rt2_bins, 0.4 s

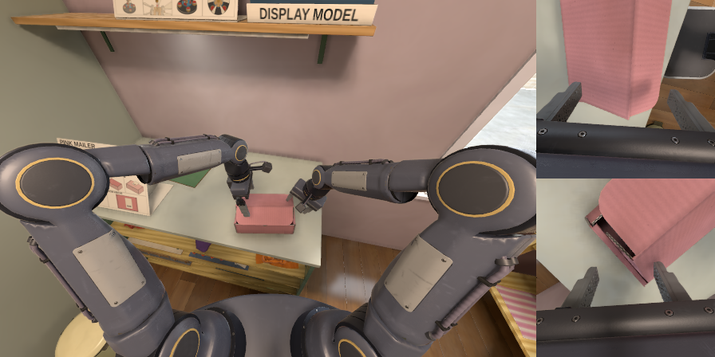R 461 -113 132, 26 25 -93, 49 80 35, 70. L 442 68 190, 1 -13 -99, -100 6 -2, 110. Base. Head 0 46. Camera 53 0 698, 70 0 -72, 0 -100 0

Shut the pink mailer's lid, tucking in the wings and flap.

0 128 128 128 128 128 128 93 126 116 103 127 130 134 0 128 128 128 128 128
